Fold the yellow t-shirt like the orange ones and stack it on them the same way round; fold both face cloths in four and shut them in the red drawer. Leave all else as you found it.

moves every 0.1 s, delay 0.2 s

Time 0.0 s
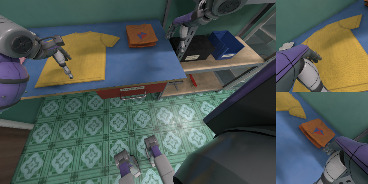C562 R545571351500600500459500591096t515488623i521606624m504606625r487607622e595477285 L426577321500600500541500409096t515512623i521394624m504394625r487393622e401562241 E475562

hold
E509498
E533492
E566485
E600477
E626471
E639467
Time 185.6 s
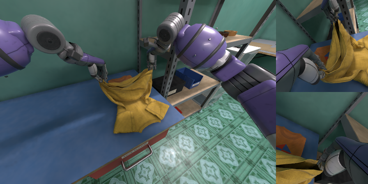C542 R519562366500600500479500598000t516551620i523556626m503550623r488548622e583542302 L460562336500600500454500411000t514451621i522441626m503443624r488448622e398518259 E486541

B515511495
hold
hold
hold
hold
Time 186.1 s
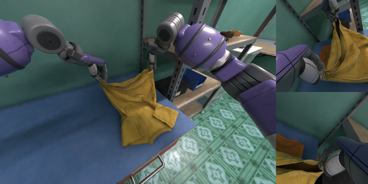C542 R519562366500600500479500598000t516551620i523556626m503550623r488548622e582542302 L460562336500600500454500411000t514451621i522441626m503443624r488448622e398518259 E486541

hold
hold
hold
R500501503 L500501503
R499503506 L499503506500499500500
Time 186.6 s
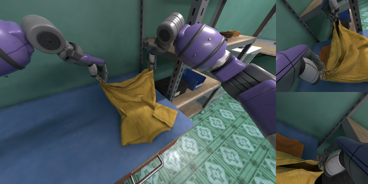C542 R519562366500600500479500598000t516551620i523556626m503550623r488548622e582542303 L460562336500600500454500411000t514451621i522441626m503443624r488448622e398518259 E486541

R498505510 L499505509500498500500
R497506513 L499507512500497500500
R497507516500499500500 L498508515500496500500
R496508518 L497509516500496501500
R495510518 L495510516500497501500
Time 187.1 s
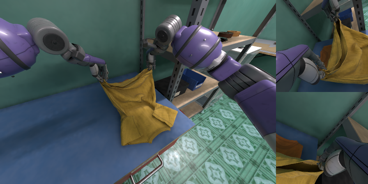C542 R518564371500600500478500598000t516551620i523556626m503550623r488548622e579543304 L459564341500600500457500409000t514451621i522441626m503443624r488448622e400520262 E486541

R494510517 L495511515501497500500
R493511517 L493511515501497500500
R492511516 L492511515
R492511516501501500500 L492511514500499500500
R493511516 L492511514
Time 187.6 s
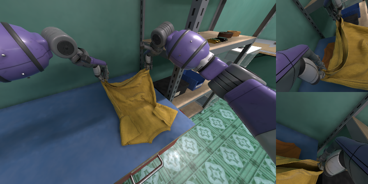C542 R515569380500600500478500598000t516551620i523556626m503550623r488548622e571544307 L456570349500600500462500408000t514451621i522441626m503443624r488448622e404523266 E486541

R492512515501501500500 L492512513500499500500e506503506
R492513515500502500500 L493513513500498500500
R493514514 L493513512
R493514514 L493515512
R494515512 L494515511
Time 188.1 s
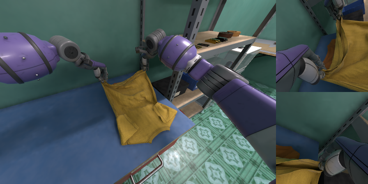C542 R511576388500600500480501598000t516551620i523556626m503549623r488548622e562545309 L452576356500600500464500407000t514451621i522441626m503443624r488448622e407527269 E486541

R495516510 L495515510
R496516509 L495515508
R496514508 L496513507
R497511506 L497511505
R498508504 L498507503
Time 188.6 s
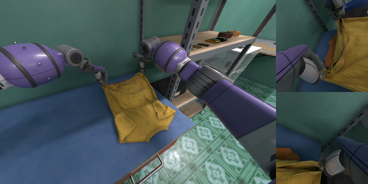C542 R508585394500600499480501598000t516551620i523556626m503549623r488548622e555546309 L449585362500600500464500407000t514451621i522441626m503443624r488448622e410532272 E486541

L499503501
R500501500 L500501501
hold
hold
hold
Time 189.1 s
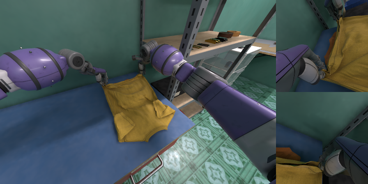C542 R507587395500600500480500598000t516551620i523556626m503549623r488548622e554547309 L449587363500600500464500407000t514451621i522441626m503443624r488448622e410533272 E486541

hold
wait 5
L501498501500500501500
L502496502501500503500
R500501501 L504494503501501505500
R499501501 L506493504501502506500
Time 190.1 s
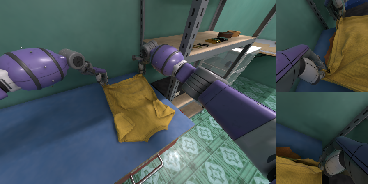C542 R507587395500600500480500598000t516551620i523556626m503549623r488548622e554547309 L449586363498600500464500407000t514451621i522441626m503443624r488448622e411532273 E486541

R499501501 L508493506501502507500
L510495507501502507500
R500501501 L511498508500501507500
R499502501 L512500508500501507500
L514501508500501507500
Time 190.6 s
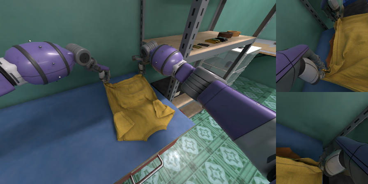C542 R507587396500600500480500598000t516551620i523556626m503549623r488548622e553547309 L453583366486599502461496408000t514451621i522441626m503443624r488448622e417529277 E486541

R500501501 L513502507501501507500
R500501501 L513502507501501506500
R499501501 L512503507500501506500e519496507
R499501501 L511505506500500505500
R500502501 L510507505500500505500
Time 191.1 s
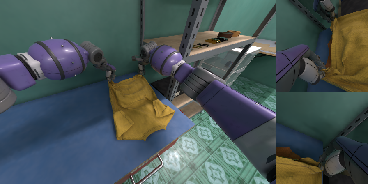C542 R507588396500600500480500598000t516551620i523556626m503549623r488548622e552547309 L459584370475597503460492409000t514451621i522441626m503443624r488448622e427528281 E486541

L509509504500500504500
R499501501 L508509504500500504500
L506507503500500503500
L504505502500500502500
R500500500
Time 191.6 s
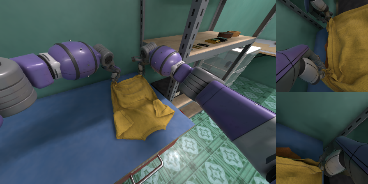C542 R507589397500600500480500598000t516551620i523556626m503549623r488548622e551547309 L463588372468595502461489409000t514451620i522441626m503443624r488448622e435530284 E486541

L500501501
hold
hold
L501500500
L503501501502502499500
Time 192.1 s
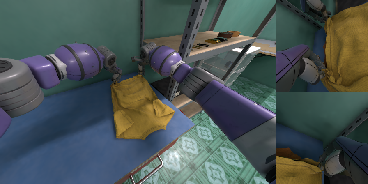C542 R506589397500600500480500598000t516551620i523556626m503549623r488548622e551547309 L464589373467594502461489409000t514451620i522441626m503443624r488448622e436530284 E486541

L506501503503503498500
L507501504503503497500t505481489i498520491m501507496r500497500
L509500503503503497500t502499499i499509496m501502499r500495500
L509500503504503497500t501518504i499496500m501493501r500489500
L509500503504503497500t501515504i499501500m501498501r500495500
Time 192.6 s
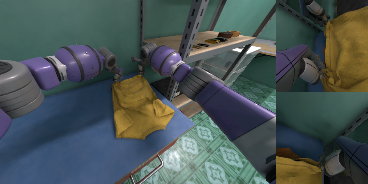C542 R507589397500600500480500598000t516551620i523556626m503549623r488548622e551547309 L467589374471595508457494410000t514451620i522441626m503443624r488445622e435531284 E486541

L511500504504504498500t501520503i499494500m501493501r500493500
L512500505504504498500t500507501i500498500m500498500r500498500
L513500505504504497500t500507500i500493500m500494500r500493500
L513499505504504496500t501500500i500498500m500498500r500498500
L512496504504503495500t500503500i500496500m500496500r500495500
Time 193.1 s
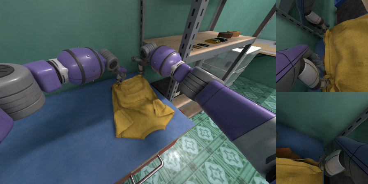C542 R507589397500600500480500598000t516551620i523556626m503549623r488548622e551547309 L473589377476596517451503413021t515472624i521436626m504436625r488436622e435533284 E486541

L511493502504502494500t500501500i500498500m500498500r500498500
L508489499503502494500t500503500i500497500m500497500r500497500e493495499
L506486494501501495500
L505482488498500496500t500503500i500498500m500497500r500498500
L504481484497500497500m500498500
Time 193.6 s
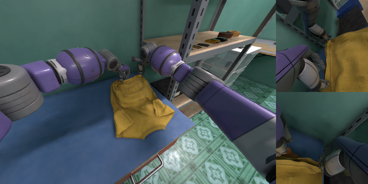C542 R507589396500600500480500598000t516551620i523556626m503549623r488548622e551547309 L479583376487596523448513415029t515475624i521431626m504431625r488431622e433532283 E486541

L502488488i500499500
L500495495499500499500
hold
hold
hold
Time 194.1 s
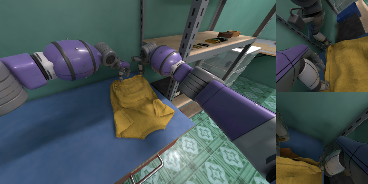C542 R507589396500600500480500598000t516551620i523556626m503549623r488548622e551547309 L480579372489597520448512415032t515477624i521430626m504429625r488430622e429528282 E486541

R499498499 L498499497499501500500
R498496498 L496499493i500499500r500499499
R497493497 L494497489499500499500
R496491495501499499500 L492497485498501499500t500501500m500499500
R495489494502498498500 L490496482498502499500r500499500
R494489494502498497500 L490496480497502499500t500501500i500499500m500499500e480493489
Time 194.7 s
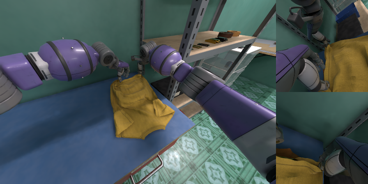C542 R506586395500600500480500598000t516551620i523556626m503549623r488548622e552547309 L478578369490598519448511415033t515477624i521429626m504429625r488429621e424527280 E486541

R493489494502497496500e502493501 L490495478497501499500e480492488
R492490493502497496500 L490496477497501499500t500501500i500499500m500499500r500499500e481493488
R492492493502497496500 L491496478497502499500
R491495493501497496500 L492498478497502499500t500502500i500499500m500499500r500498500
R491496494501497496500 L493499478497502499500
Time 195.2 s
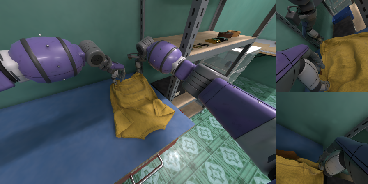C542 R502581392507600505475497597000t516551620i523556626m503549623r488548622e553545310 L472577356492599514445508417035t515478624i521428626m504428625r488428621e413525274 E486541

R491495494502497496500 L493498478497501498500m500499500
R491496494502497496500 L494499478497502498500
R491497494502497496500 L495500477497502499500
R491498494502497496500 L495501478497503499500
R491499494502497496500 L495500478497503499500i500499500
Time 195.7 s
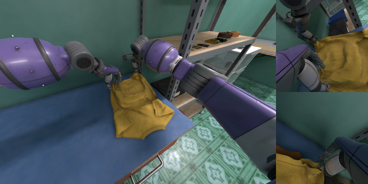C542 R498579389514599508470497595000t516551620i523556626m503549623r488548622e551544310 L469576346495599510443506418037t515480624i521427626m504427625r488426621e404525267 E486541

R490500494502497495500 L496501477497503499500e487498487
R489501493501498495500 L497501476497503499500e488496487
R489502493501498496500 L497502476497503499500
R489502494502497496500 L497502476498503499500t500501500m500499500r500499500
R489505493502497495500 L498504476498504499500
